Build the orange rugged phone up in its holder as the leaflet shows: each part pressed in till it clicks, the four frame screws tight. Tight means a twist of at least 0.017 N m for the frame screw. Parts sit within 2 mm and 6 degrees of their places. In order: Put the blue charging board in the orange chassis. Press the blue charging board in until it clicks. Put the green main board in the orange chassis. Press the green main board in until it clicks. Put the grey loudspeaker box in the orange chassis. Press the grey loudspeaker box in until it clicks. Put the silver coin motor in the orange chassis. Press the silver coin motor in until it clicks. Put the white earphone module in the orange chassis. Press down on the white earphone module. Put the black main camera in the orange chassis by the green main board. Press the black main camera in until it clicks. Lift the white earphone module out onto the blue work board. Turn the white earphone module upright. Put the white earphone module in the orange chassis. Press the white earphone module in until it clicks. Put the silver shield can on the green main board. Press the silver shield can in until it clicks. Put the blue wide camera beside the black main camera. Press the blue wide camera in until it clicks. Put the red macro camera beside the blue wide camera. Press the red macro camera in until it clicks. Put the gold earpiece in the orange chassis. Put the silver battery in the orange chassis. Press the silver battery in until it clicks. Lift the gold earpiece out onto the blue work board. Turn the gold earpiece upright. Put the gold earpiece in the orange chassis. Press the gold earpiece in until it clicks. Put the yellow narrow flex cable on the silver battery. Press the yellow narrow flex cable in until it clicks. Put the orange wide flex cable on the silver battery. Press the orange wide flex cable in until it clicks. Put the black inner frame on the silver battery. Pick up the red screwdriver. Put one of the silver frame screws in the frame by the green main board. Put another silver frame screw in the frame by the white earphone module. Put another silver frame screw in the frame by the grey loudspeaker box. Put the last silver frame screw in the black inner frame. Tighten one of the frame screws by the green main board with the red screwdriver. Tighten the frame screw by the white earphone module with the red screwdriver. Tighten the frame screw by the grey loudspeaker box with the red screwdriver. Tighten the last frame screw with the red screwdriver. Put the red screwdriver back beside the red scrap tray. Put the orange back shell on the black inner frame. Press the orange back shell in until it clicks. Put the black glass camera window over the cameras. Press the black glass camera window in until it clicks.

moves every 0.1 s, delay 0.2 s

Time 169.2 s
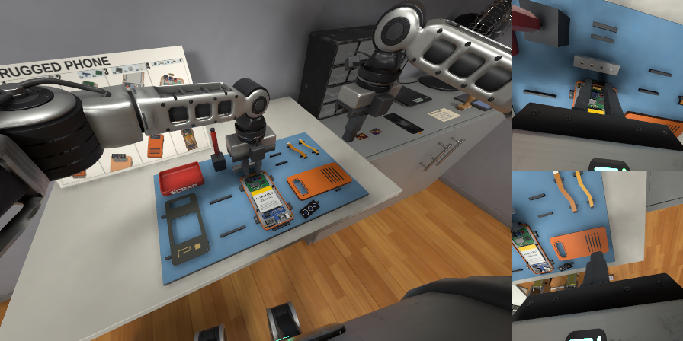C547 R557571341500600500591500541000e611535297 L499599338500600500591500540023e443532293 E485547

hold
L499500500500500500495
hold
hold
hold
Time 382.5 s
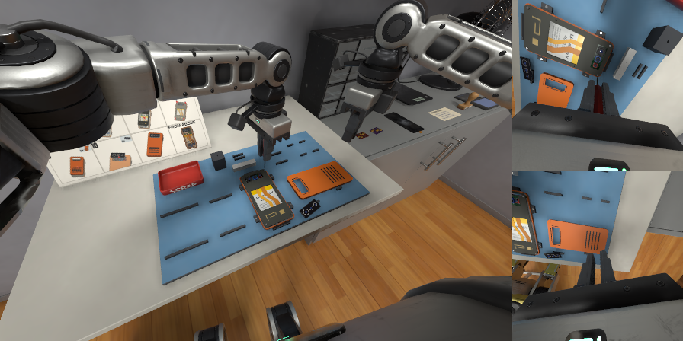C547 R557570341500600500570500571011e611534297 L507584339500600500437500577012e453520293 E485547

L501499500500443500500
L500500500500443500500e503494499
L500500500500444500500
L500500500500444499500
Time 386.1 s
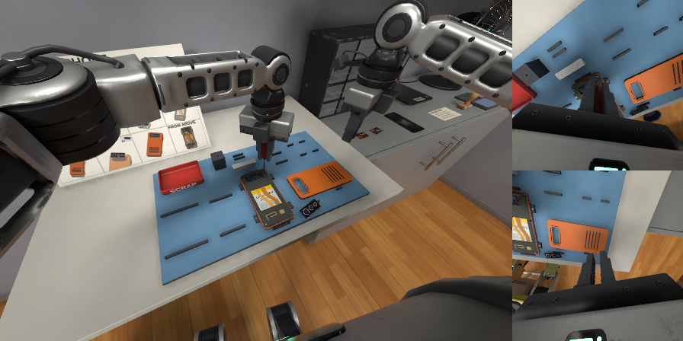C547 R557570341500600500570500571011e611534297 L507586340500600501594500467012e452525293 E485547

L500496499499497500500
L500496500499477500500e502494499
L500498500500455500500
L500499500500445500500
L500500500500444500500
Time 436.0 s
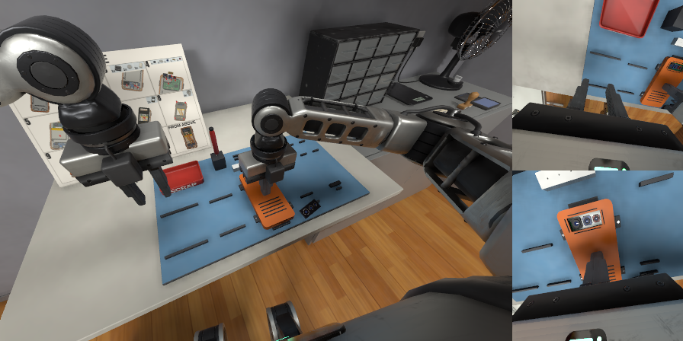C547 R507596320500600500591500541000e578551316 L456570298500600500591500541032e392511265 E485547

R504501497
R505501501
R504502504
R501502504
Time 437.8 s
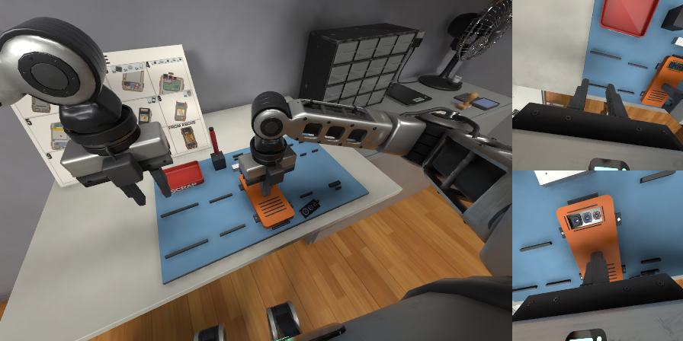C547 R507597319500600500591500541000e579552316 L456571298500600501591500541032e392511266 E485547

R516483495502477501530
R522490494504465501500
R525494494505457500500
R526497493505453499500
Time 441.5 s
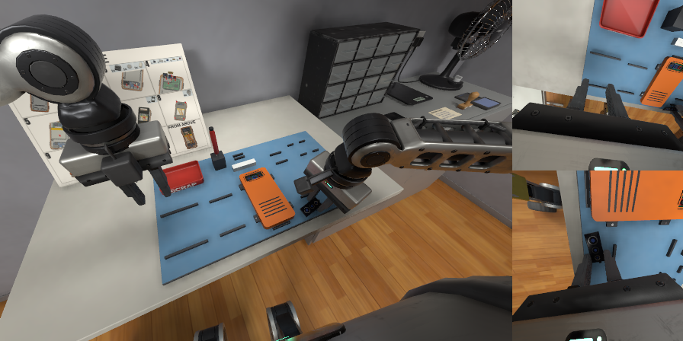C547 R537595312492598516440483578023e613541293 L456570298500600500591500541032e392511265 E485547

R465490525495507498500e459503537
R461493527494508498500e455502535
R461496527494508498500e453501530
R462500526495508498500
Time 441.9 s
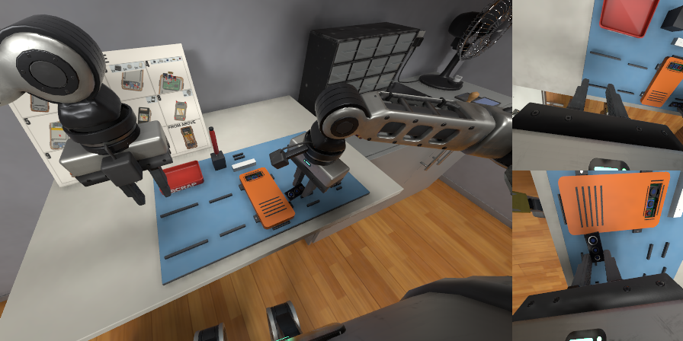C547 R526590319495599510446488584023e600543306 L456570298500600500591500541032e392511265 E485547

R464502525496507498500
R471505521497506499500
R479508515498504500500
R490506507
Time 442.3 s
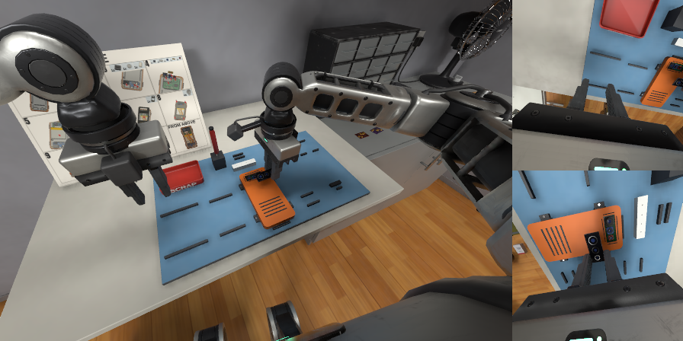C547 R510589331500600502456498590023e580543317 L456570298500600500591500541032e392511265 E485547

hold
hold
hold
hold
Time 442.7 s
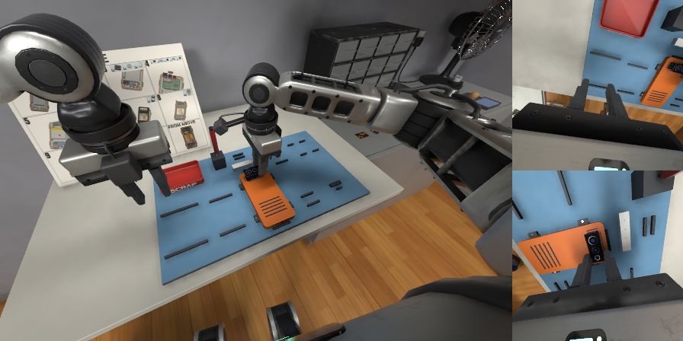C547 R504591334500600500460500591023e574544319 L456570298500600500591500541032e392511265 E485547

R500506501
R500511501
R500510500
R500507499500499500500
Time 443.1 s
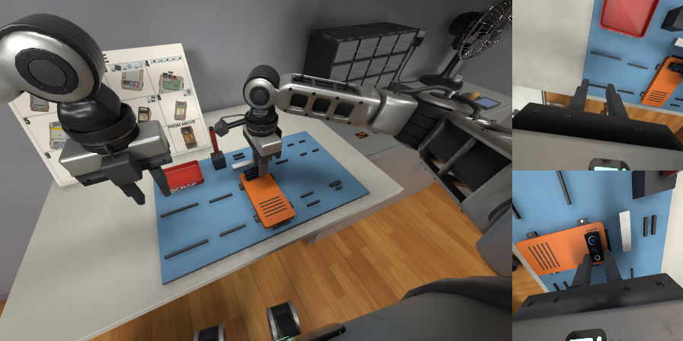C547 R504593335500600500460500591023e574545318 L456570298500600500591500541032e392511265 E485547

hold
R500501500500500500510
R500500501500500500506
hold
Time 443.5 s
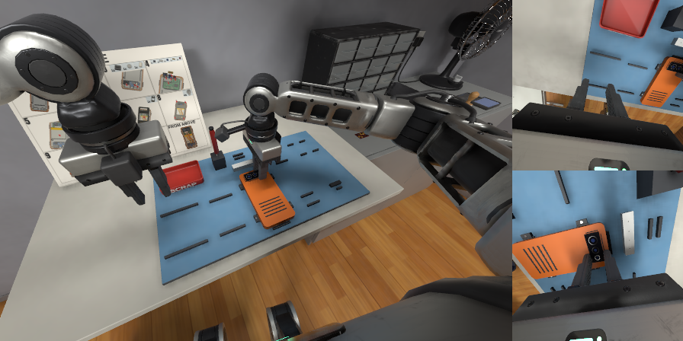C547 R504595335500600500459500591023e574546318 L456570298500600500591500541032e392511265 E485547

hold
R500499500
R500495500
R500491500500500500471
R500493500
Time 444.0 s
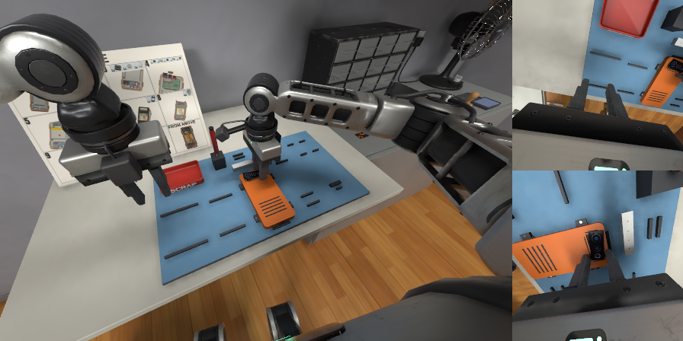C547 R504595335500600500459500591029e574546318 L456570298500600500591500541032e392511265 E485547

R500497499
hold
R499501499
R492503497
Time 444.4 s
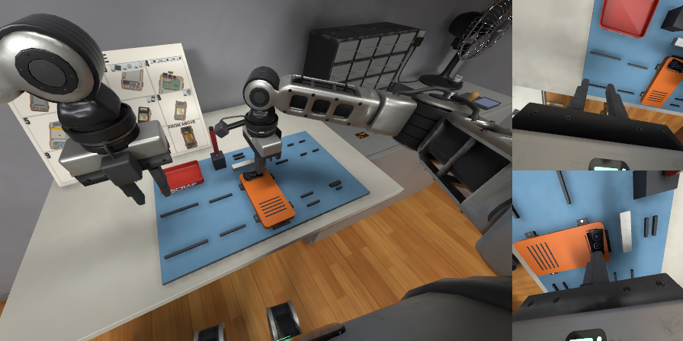C547 R504593335500600500459500591000e574545318 L456570298500600500591500541032e392511265 E485547

R487505495
R490505496
R497505498
R500504500
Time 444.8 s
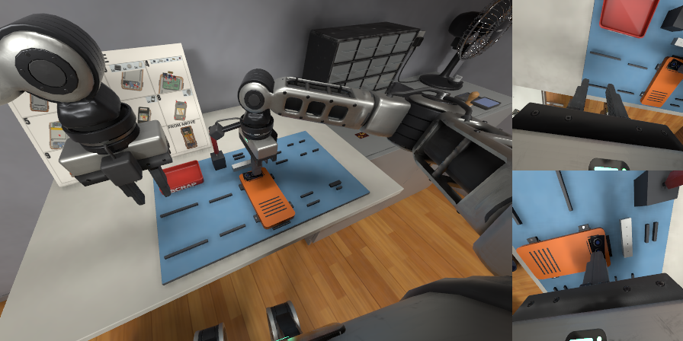C547 R501594333500600500459500591000e572546319 L456570298500600500591500541032e392511265 E485547

hold
hold
hold
R500501500500497500500
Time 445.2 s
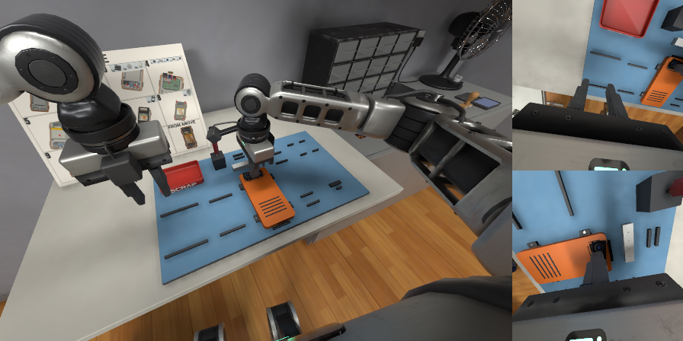C547 R500595333500600500459500591000e571546319 L456570298500600500591500541032e392511265 E485547

R501501499500494500500
R502501499500492500500
R502501499500492500500
R502502499500493500500
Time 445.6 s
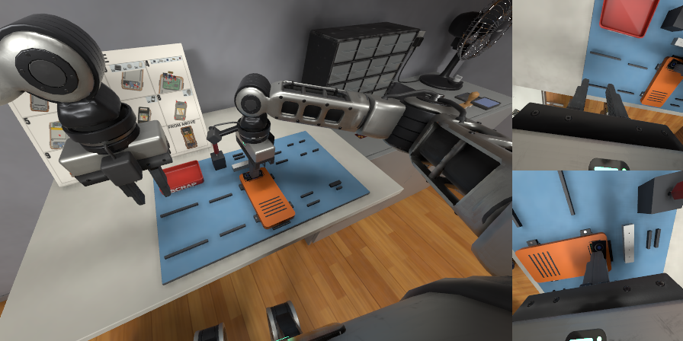C547 R500595333500600500455500589000e571546319 L456570298500600500591500541032e392511265 E485547

R502502499500493500500
hold
hold
hold
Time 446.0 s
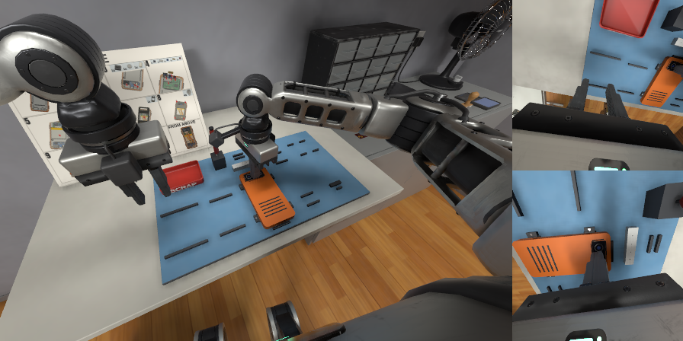C547 R501595332499600500445499584000e572546319 L456570298500600500591500541032e392511265 E485547

hold
R501502500500498499500
R501501500500496499500
R501501500500495500500
R501502500499495500500
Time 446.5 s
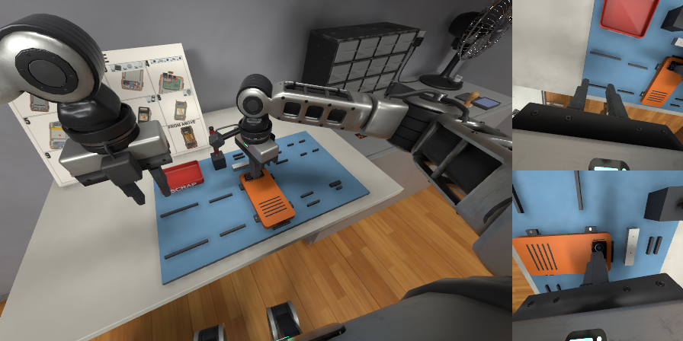C547 R501595332500600501443500582000e572546319 L456570298500600500591500541032e392511265 E485547

hold
hold
hold
hold
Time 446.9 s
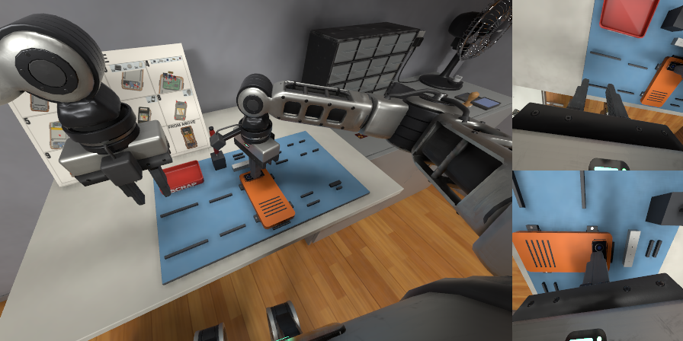C547 R501595333500600500438500579000e572546319 L456570298500600500591500541032e392511265 E485547

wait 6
R501504500
R501507500
R501511500
R501514500
R501514499
hold
hold
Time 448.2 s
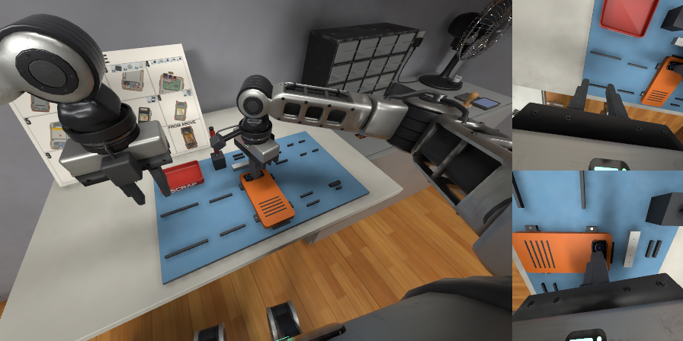C547 R501595333499600500438499579000e572546319 L456570298500600501591500541032e392511266 E485547

hold
R501500499
R501489499
R500494500500500500500
R500506500
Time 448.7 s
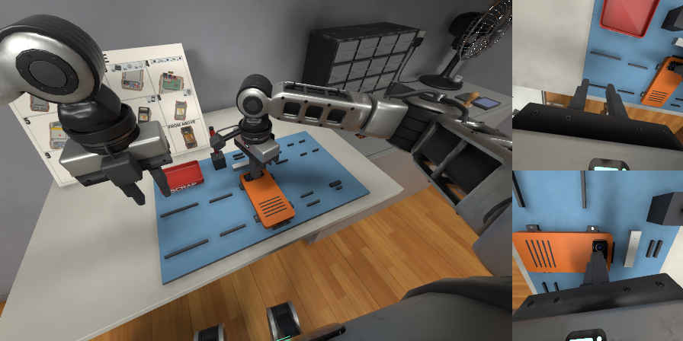C548 R501594332500600500438500579000e572546319 L456570298500600500591500541032e392511265 E485547

R500509500
hold
R500501500
hold
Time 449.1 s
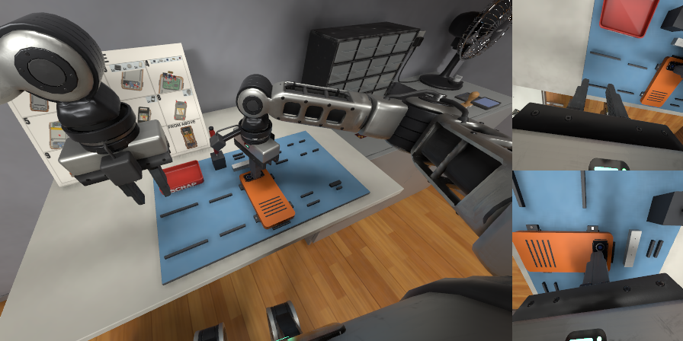C547 R501595332500600500438500579000e572546319 L456570298500600500591500541032e392511265 E485547

R500500500
R500494500e501493501
R502486500
R509481502
R519480503500500500540
R530479505500500500540
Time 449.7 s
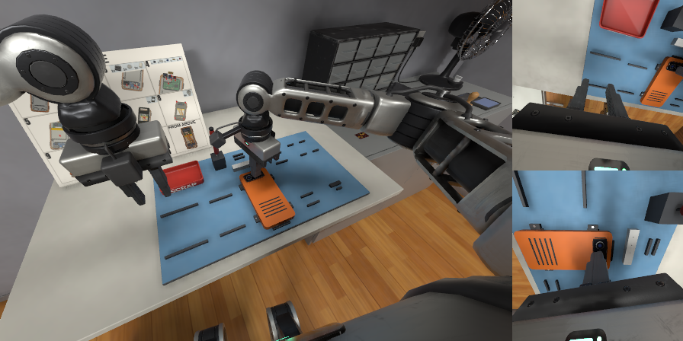C547 R502593332500600500438500579000e572544319 L456570298500600500591500541032e392511265 E485547

R539478506500500500540
R544479506500500500520
R545481506
R545485507
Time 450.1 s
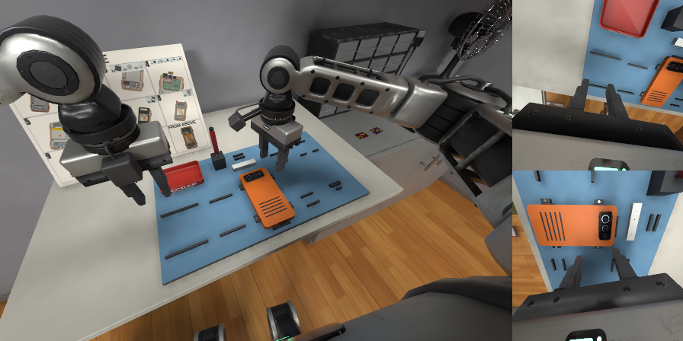C547 R514583334500600500438500579053e583540316 L456570298500600500591500541032e392511265 E485547

R543489507
R536496505
R525501503
R513502502
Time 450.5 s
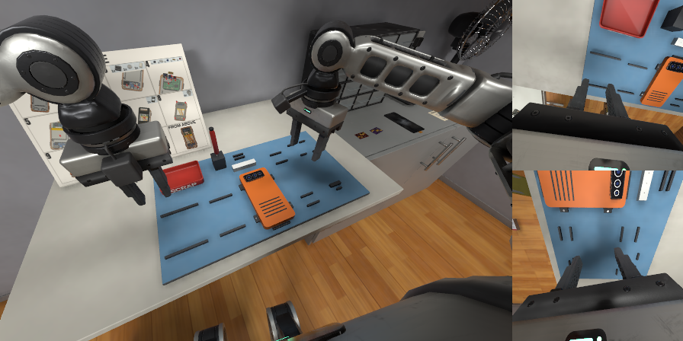C547 R534576337500600500438499579060e598537308 L456570298500600500591500541032e392511265 E485547

hold
hold
hold
hold
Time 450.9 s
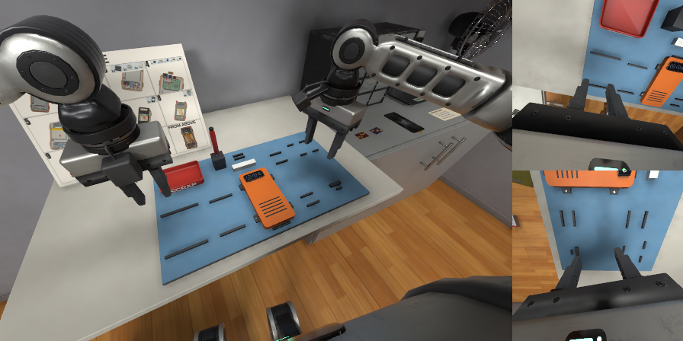C547 R541577338500600500438500579060e603536305 L456570298500600500591500541032e392511265 E485547

hold
hold
hold
hold
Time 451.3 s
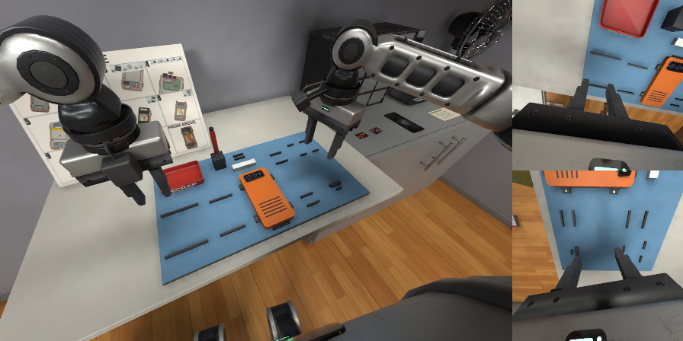C547 R540577338500600500438500579060e603537305 L456570298500600500591500541032e392511265 E485547

hold
hold
hold
hold
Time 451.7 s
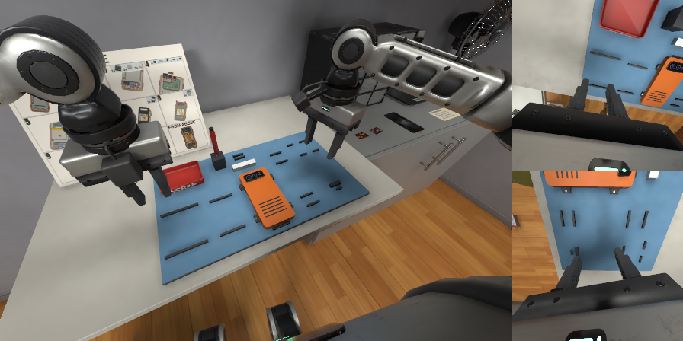C547 R540577338500600500438500579060e603537305 L456570298500600500591500541032e392511265 E485547

done
